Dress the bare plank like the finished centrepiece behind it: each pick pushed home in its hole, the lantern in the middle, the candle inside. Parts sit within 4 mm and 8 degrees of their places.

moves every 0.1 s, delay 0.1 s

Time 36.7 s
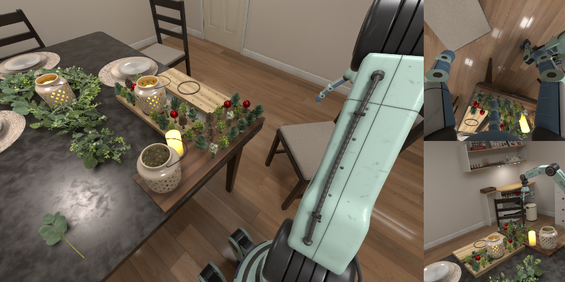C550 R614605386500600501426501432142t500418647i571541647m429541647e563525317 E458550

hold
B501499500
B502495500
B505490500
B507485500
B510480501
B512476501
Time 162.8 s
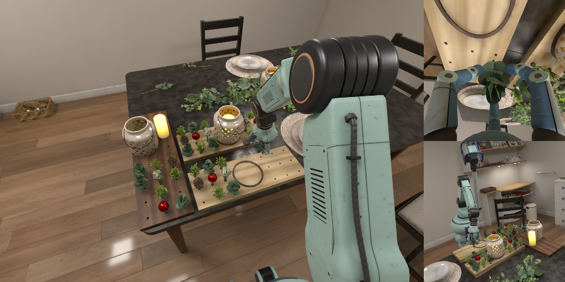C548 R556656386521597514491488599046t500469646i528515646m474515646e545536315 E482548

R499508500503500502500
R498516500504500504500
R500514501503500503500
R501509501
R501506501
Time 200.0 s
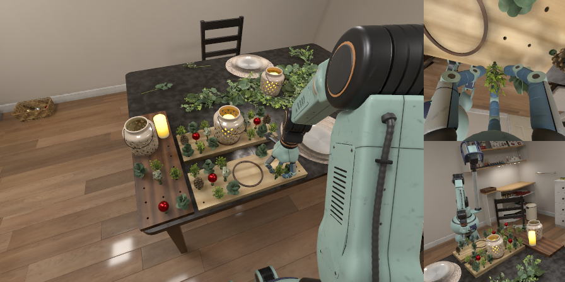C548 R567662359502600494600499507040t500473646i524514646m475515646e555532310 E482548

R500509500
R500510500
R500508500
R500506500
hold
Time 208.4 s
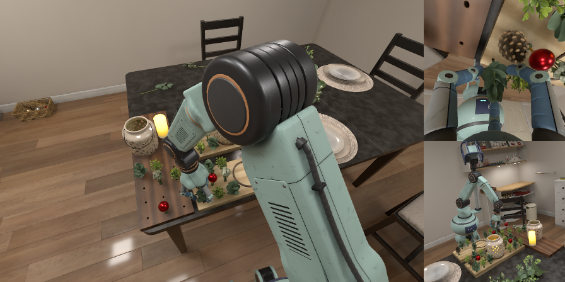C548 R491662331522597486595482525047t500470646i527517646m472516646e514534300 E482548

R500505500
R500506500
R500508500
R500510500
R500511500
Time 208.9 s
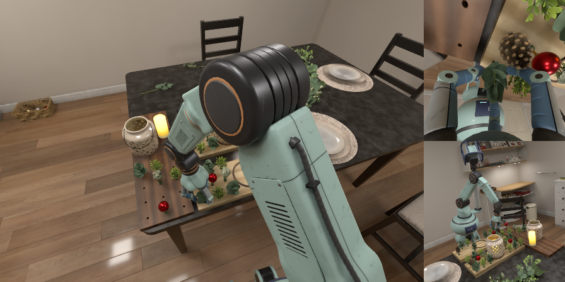C548 R491665331522597486595482525047t500471646i527517646m472516646e513536302 E482548

R500509500
R500506500
Rt500509497i485490494
R500504500
hold
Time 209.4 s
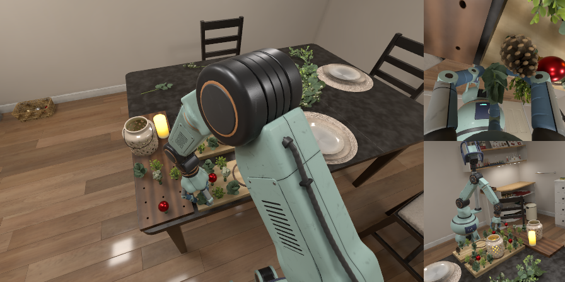C548 R492667331522597486595482525047t500471645i526517645m471517646e512537303 E482548

hold
R500502500t500504499i492495498m509495498
R500500500t500501500i499500500m501500500
Rt500498500i502501500m498501500
Rt500497500i503502500m497502500
Rt500497500
hold
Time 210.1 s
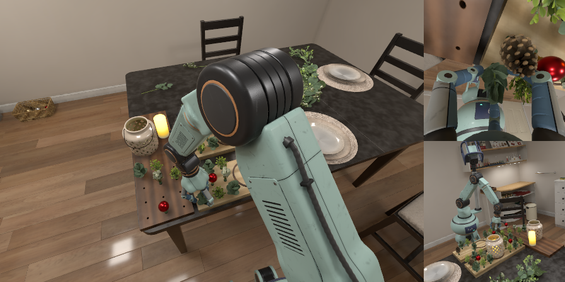C548 R492667331522597486595482525053t500469645i529519646m468518646e513536303 E482548

Rt500497500i501500500
Rt500496501i502499501
R500497500
R500494500t500497501i502500501
R500486500i501500500
R499477500
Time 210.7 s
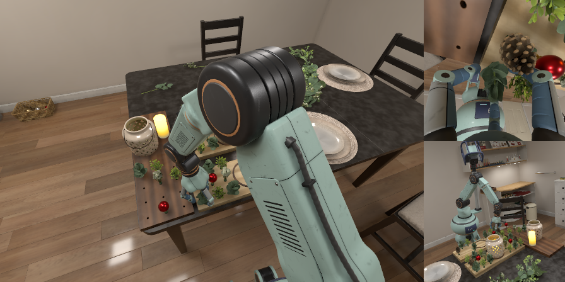C548 R492665331522597486595482525058t500463646i532519647m468519646e514534301 E482548

R495467499501500502500
R488461496502500504500t500505500i496497500m504498500
R474467492502500504500
R460477490502500504500t500505500m504498500
R452489488502500504500t500501500i499500500m501500500
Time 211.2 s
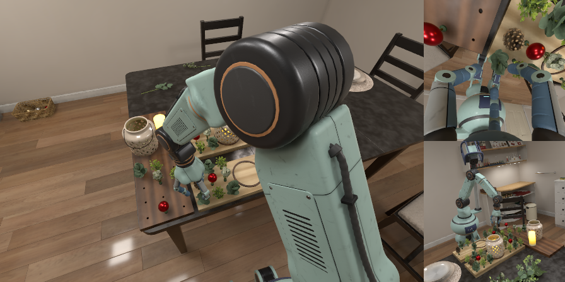C548 R483648328517598489596486524051t500467647i529517647m470517646e517526292 E482548

R451497487502500505500t500504499i494497499m505497499
R457503488502500505500t500501500i499499500m502499500
R465507490502500505500t500505499i494496499m505496499
R475509493502500505500t500499501i501500501m500500501
R485510496502500505500
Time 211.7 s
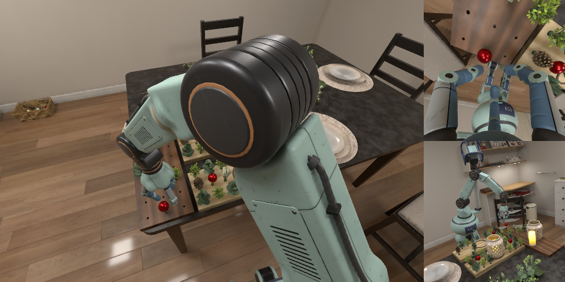C548 R460648322509599493597493524042t500471646i525514646m475515646e509529289 E482548

R493508498
R498505500t500499500
R500503500i501501500
R500501500
hold
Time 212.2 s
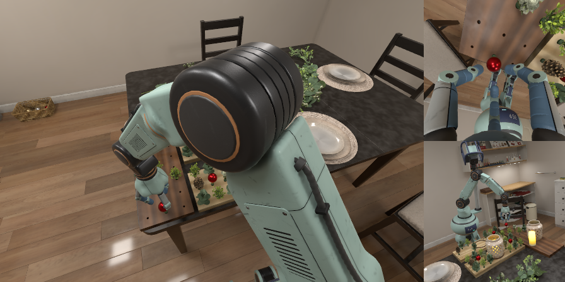C548 R457651321505600495597496524046t500469647i527515647m474515647e508530290 E482548

hold
R500509500
R500518499
R500522499
R500521500
R501517500
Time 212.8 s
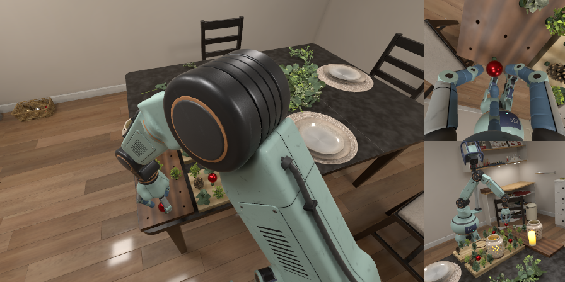C548 R457659321505600495597496524046t500469647i527516647m474515647e504534292 E482548

R500511500
hold
R500501500
Rt500505500i495497500m505497500
hold
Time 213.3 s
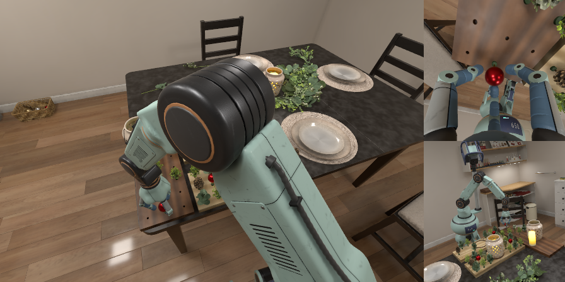C548 R457663321505600495597496524046t500469647i527516647m474515647e503536293 E482548

Rt500505500i495497500
Rt500505500i495497500m505497500
Rt500505500i495497500m505497500
Rt500503499i495497498m505497498
Rt500508496i489494494m511494494
Rt500512494i483490491m516490491
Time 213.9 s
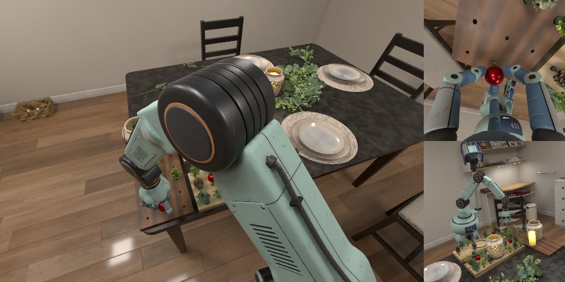C548 R457663321505600495597496524034t500475647i522512648m479512647e503536293 E482548

Rt500514494i483490491m517490491
R500498500t500513495m516491492
R500496500
R500494500
R500491500
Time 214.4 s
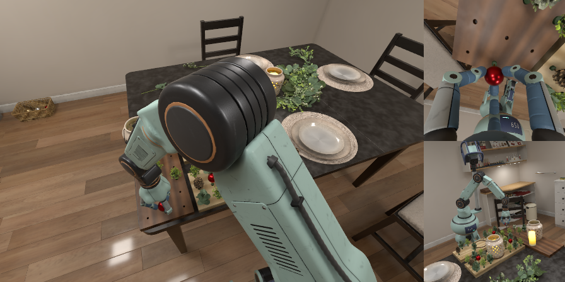C548 R457662321505600495597496524032t500475646i521512646m480512646e504535293 E482548

R500488500
R500484500
R501477501500499500500
R505470502500498500500
R516464507
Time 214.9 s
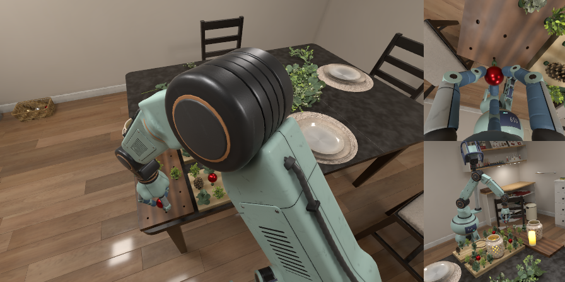C548 R458652321505600495597497525032t500475646i521512646m480512646e509529289 E482548

R527463512500498500500
R537469517
R544479520500498499500
R548488522
R549494522500499499500
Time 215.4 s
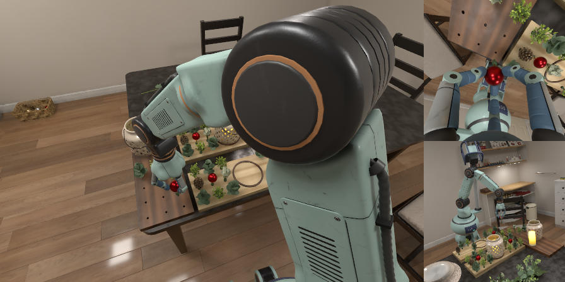C548 R476637330505600495596497528032t500475646i521512646m480512646e524520286 E482548

R549497522500498499500
R549499522
R549501522500498500500
R549501522
R549500522500499499500
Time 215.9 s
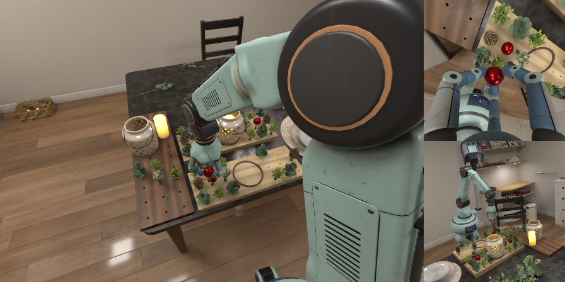C548 R503636342504600495595497531032t500475646i521512646m480512646e534518287 E482548

R549500522500498499500
R549501522500498499500
R549501522500498499500
R549500522
R549500522500499499500
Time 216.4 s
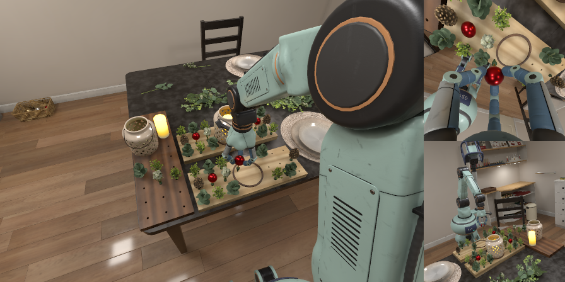C548 R530636355505600495594497534032t500475646i521512646m480512646e542519292 E482548

R548500522500498499500
R549501523
R548503522501498500500
R548506521
R547512521500499499500
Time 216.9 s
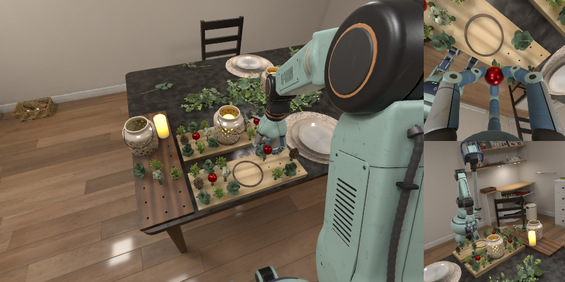C548 R556637368505600496593497537032t500475646i521512646m480512646e551524301 E482548

R545518521500498499500
R535523517
R524525511501498499500
R512523505
R505518502500499500500
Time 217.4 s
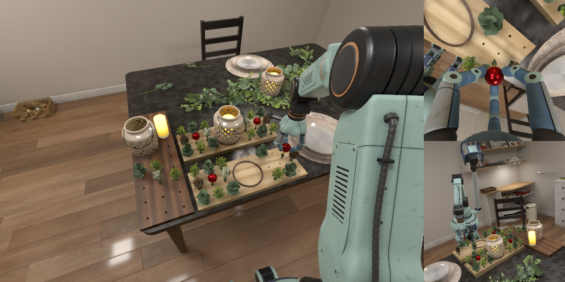C548 R575647377506600496592497540032t500475646i521512646m480512646e558533312 E482548

R502512501500499500500
R501506501
R500503499
hold
hold
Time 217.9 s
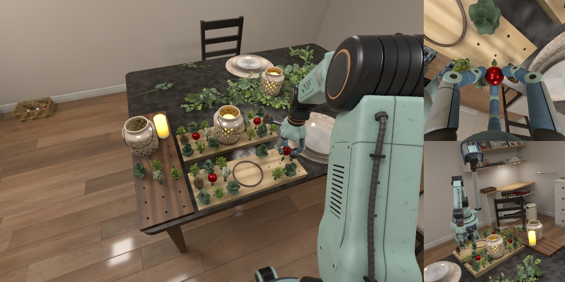C548 R576652377506600496591496541032t500475646i521512646m480512646e558535314 E482548

hold
R500507503500500501500
R500513506500500502500
R501512504
R501507501
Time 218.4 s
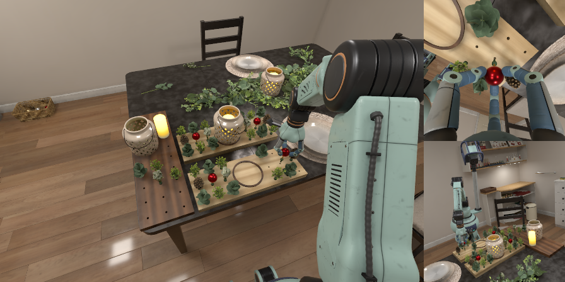C548 R576656378504600496591498541032t500475646i521512646m480512646e559538316 E482548

R500505500
R500505500
R500505501
R500505500
R500506500
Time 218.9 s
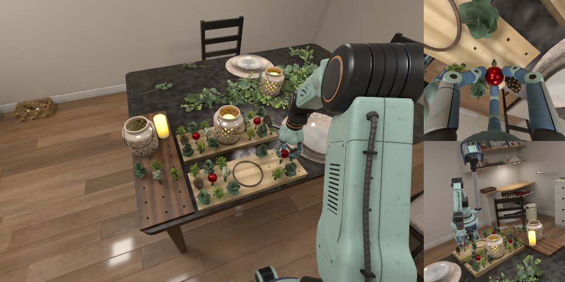C548 R576659379504600496591498541032t500475646i521512646m480512646e560539317 E482548

R500508500
R500510500
R500511500
R500509500
R500506500
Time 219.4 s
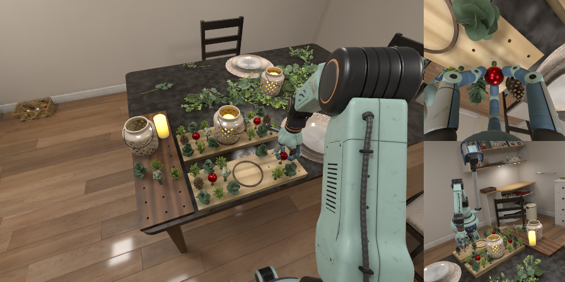C548 R576663379504600496591498541032t500475646i521512646m480512646e560541319 E482548

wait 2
R500502500t500507498i492495497m508495497
R500500500t500501500i500500501m501500500
R500498500t500498500i502501500m498501500
R500495500t500496500i503502500m497502500
R500486500i502501499
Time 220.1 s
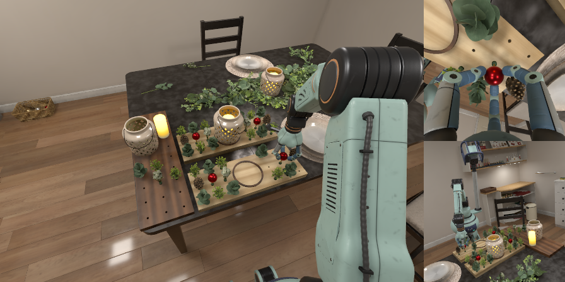C548 R576662378504600496591498541036t500473647i523513647m478513646e560540319 E482548

R499477500t500498500i502501500m498501500
R490471498m498501500
R478468496t500498500i503502500m497502500
R464476493
R454486491t500498500
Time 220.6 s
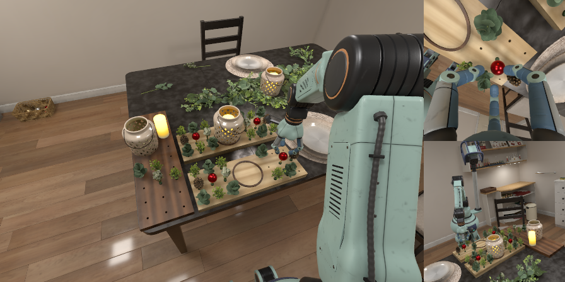C548 R570648377504600496591498541043t500470647i525514647m474515646e554532311 E482548

R450493491m499501500
R448497490
R448499490
R448500490500500500500
R448500490
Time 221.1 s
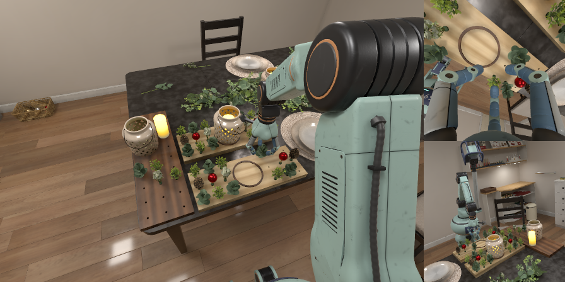C548 R542645371504600496591498541046t500469647i527515646m473516646e543528306 E482548

R448500491
R449501491
R448501490
R448501490500500500500
R448501490
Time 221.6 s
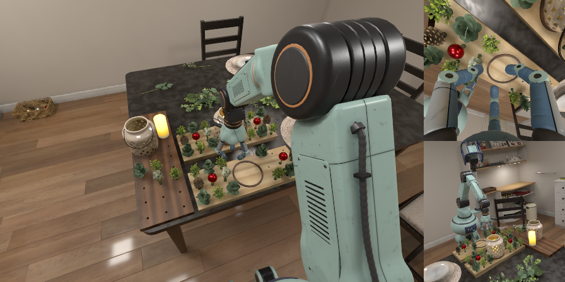C548 R513646365505600496591497541046t500469647i527515646m473516646e532529304 E482548

R448501490
R449500491
R448500490
R449501490500500500500
R448502490
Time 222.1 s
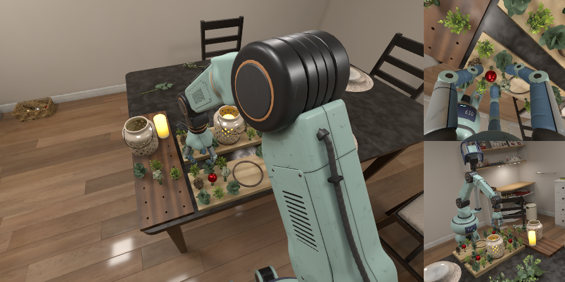C548 R485646359505600496591497541046t500469647i527515646m473516646e519533303 E482548

R449501491
R449502490
R450504490
R455505491
R463507493
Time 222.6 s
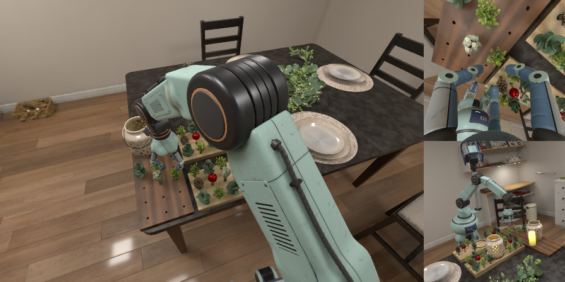C548 R457647353506600496591496541046t500469647i527515646m473516646e506542303 E482548

R474508496
R483508497501500500500
R491506498
R497504499
R500503501
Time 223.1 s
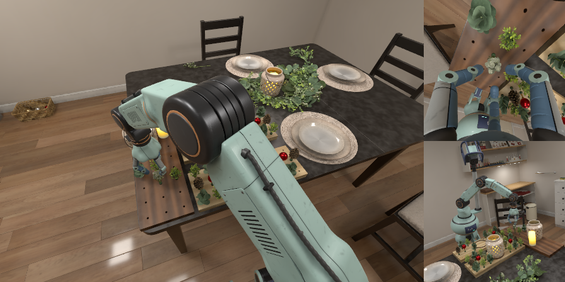C548 R446651351506600496591496541046t500469647i527515646m473516646e500547303 E482548

hold
R500500500
hold
hold
hold
R500513500
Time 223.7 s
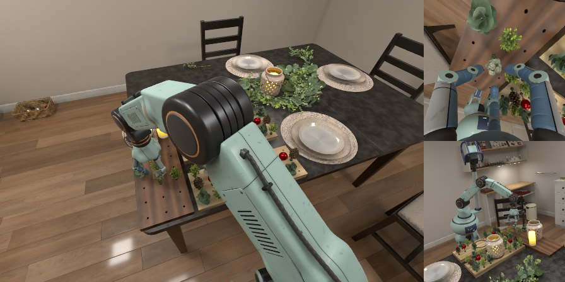C548 R446651351506600496591496541046t500469647i527515646m473516646e500547303 E482548

R500525499
R500525500
R500518500
R500509500
hold
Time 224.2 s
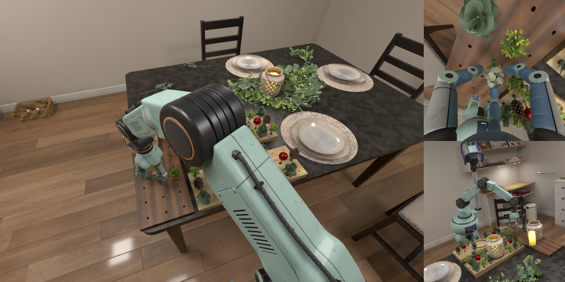C548 R446661351506600496591496541046t500469647i527515646m473516646e498552305 E482548

hold
Rt500505500i496498500m504498500
hold
Rt500505500i496498500m504498500
Rt500505500i496498500m504497500
Rt500505500i496498500m504497500
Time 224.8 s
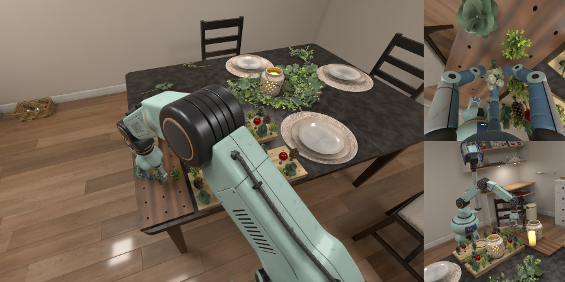C548 R446661351506600496591496541037t500474647i523513646m477514646e498552305 E482548

Rt500505500i496498500
Rt500501500i500499500m501499500
Rt500506497i494496497m507496497
Rt500511495i488492494m513492494
Rt500514493i483490491m517489491
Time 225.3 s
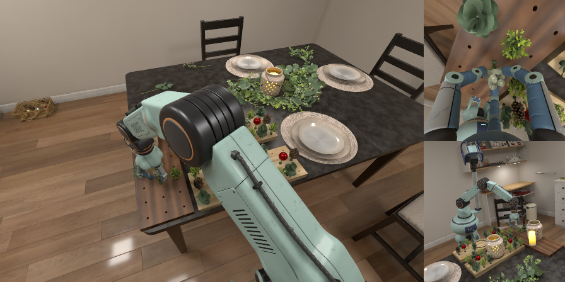C548 R446661351506600496591496541033t500477647i521512646m478513647e498552305 E482548

R500499500t500509496i489494495m511492494
R500497500m511492495
R500495500
R500493500
R500489500
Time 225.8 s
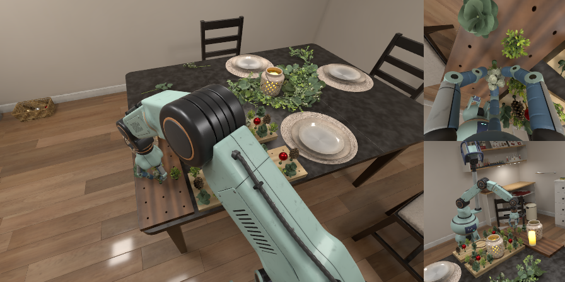C548 R446660351506600496591496541031t500477646i520512646m479513646e498551305 E482548

R500486500
R500481500
R501473500
R506465501
R514459503
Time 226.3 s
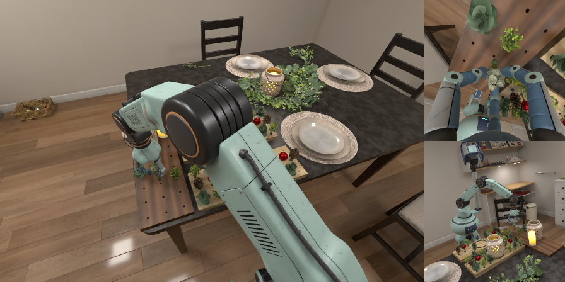C548 R447649351506600497591496541031t500477646i520512646m479513646e502544302 E482548

R526461505
R537468506
R544478508t500510496
R547486508
R549492509t500511496i487493495m513491494
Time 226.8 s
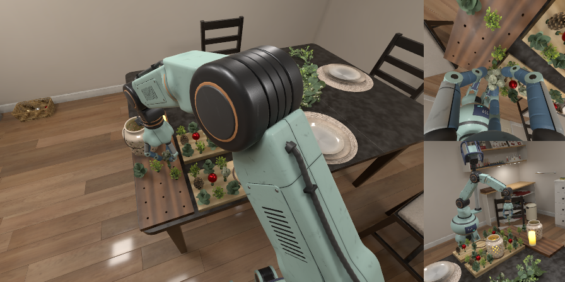C548 R465632354505600497591497541031t500477646i520512646m479513646e516531298 E482548

R550496509499500499500t500510496i489494495m512492494
R551498509t500509497i490494496m511492495
R551500509t500510496i489494495
R551500509500500500500t500509497i490494496
R550500508t500510496i489494495
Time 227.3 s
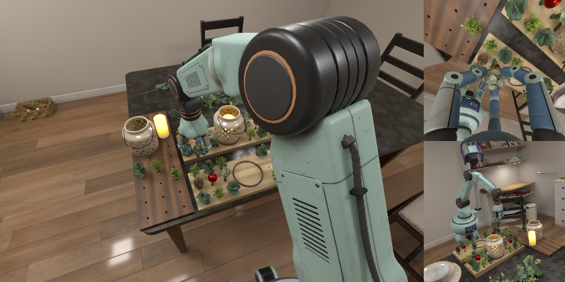C548 R492630360505600496591497541031t500477646i520512646m479512646e528525297 E482548

R550500509
R550500509i490495496
R550500509t500511496i489494495m513491494
R551500509t500510496i490494496m511492495
R550501509
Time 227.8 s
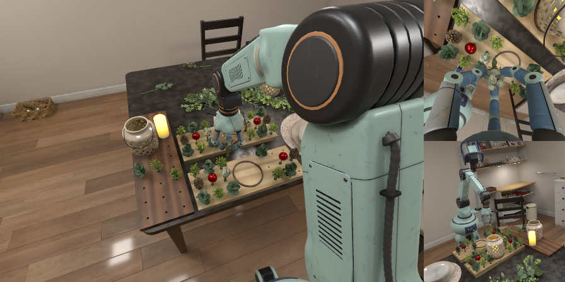C548 R520630365505600496591497541031t500477646i520512646m479512646e538522297 E482548

R551501509
R550503508t500511496i489493495m513491494
R550507508t500509497i490494496m511492495
R547514508t500511496i488493495m513491494
R544521508t500510496i489494495m512492495
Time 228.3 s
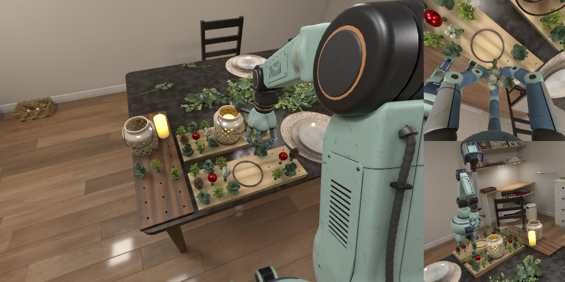C548 R547633371505600496591497541031t500477647i520512646m479512646e547524301 E482548

R537526507i490495496m511492495
R525529505i490494496m512492495
R515528503t500512495i488493494m513491493
R506523501500500500500t500510496i490494495m512492494
R502515500i490494496m511492495
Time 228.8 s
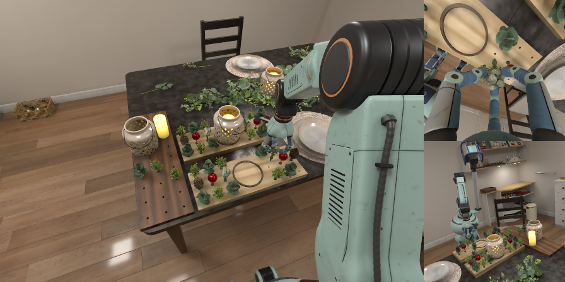C548 R562647373506600496591497541031t500477646i520512646m479512646e552531309 E482548

R501508500i491494496
R500504500
hold
hold
R500500500
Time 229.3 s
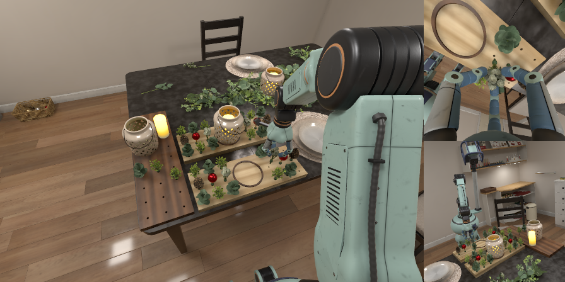C548 R563651374505600496591497541031t500477647i520512646m479512646e552532311 E482548

hold
R500504500
R499511499
R499513499499500500500
R500509500
R500506500
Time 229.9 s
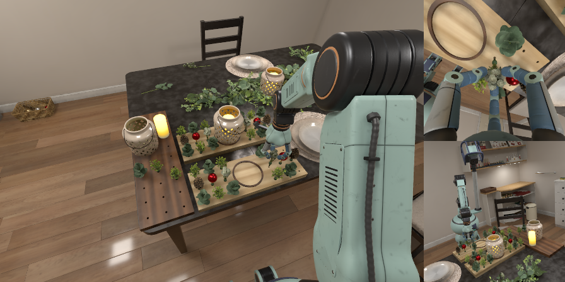C548 R563655373506600495591497541031t500477647i520512646m479512646e552534313 E482548

R500505500
R500505500
R500505500
R500505500
R500507500
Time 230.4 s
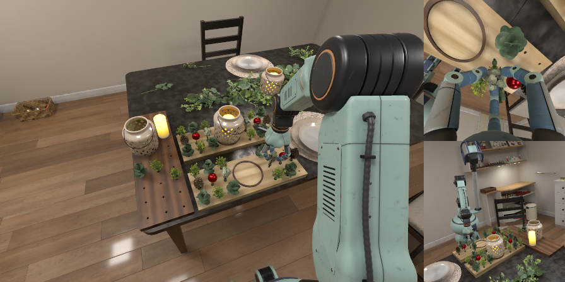C548 R563658374506600495591497541031t500477647i520512646m479512646e552535314 E482548

R500510500t500511495i489493495m512491494
R500511500t500512495i487493494m514490493
R500510500t500514494i486492493m516489492
R500507500
R500505500
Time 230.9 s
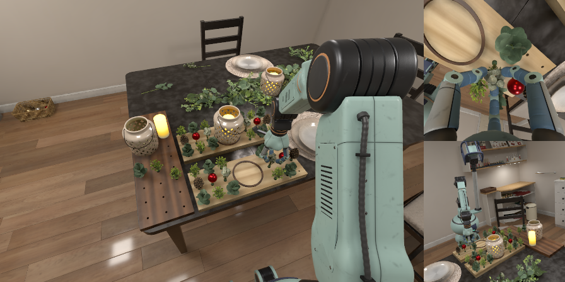C548 R563661374506600495591497541031t500477646i519512645m479512646e553537316 E482548

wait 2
R500503500t500507498i493496498m508495497
R500500500t500501500i500500501m501500500
R500498500t500498500i502501500m498501500
R500495500t500496500i503502500m497502500
R500486500i502501499
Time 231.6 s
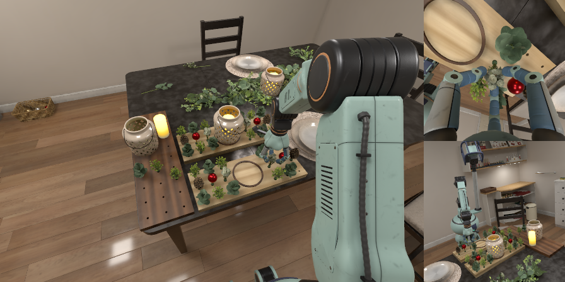C548 R563660373506600495591497541035t500475647i521513646m477513646e553536315 E482548

R498478500
R487475498t500498500i502501500
R473476496t500494500i506503501m496502500
R459483493t500492500i508504501m494504500
R451491492m494503500
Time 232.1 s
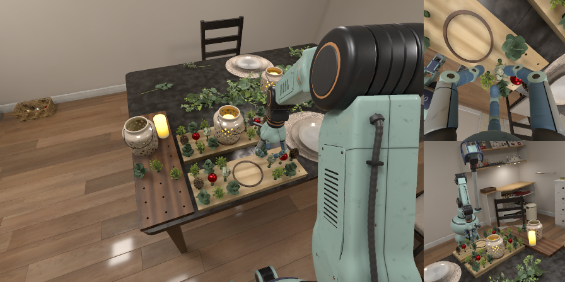C548 R552649371506600495591497541047t500468647i527516646m473516646e548530308 E482548

R447495493500500500500
R446498493i502501500
R446499492
R446499492
R448500492
